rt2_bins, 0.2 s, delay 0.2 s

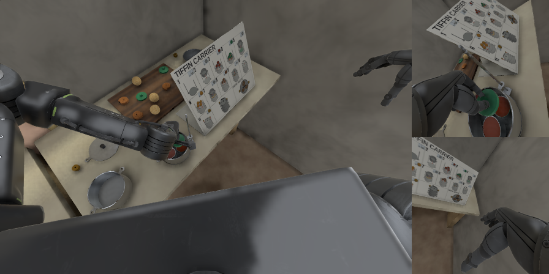R 322 -468 336, 0 0 -100, 100 0 0, 81, tips 13 -11 103, 18 89 104, 3 90 105, -11 90 102, -24 88 86. L 382 49 111, 0 0 -100, -99 11 0, 2, tips 14 -30 105, 13 -50 105, 5 -38 53, -9 -36 47, -18 -35 43. Base. Camera 115 -14 613, 45 -8 -89, -17 -98 0

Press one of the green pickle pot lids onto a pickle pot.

0 128 128 128 128 128 128 0 128 128 128 128 128 128 128 128 128 128 128 128 128 128 128 128 128 126 128 128 128 255 128 128 128 128 128 128 128 128 128 128 128 128 128 128 128 128 128 128
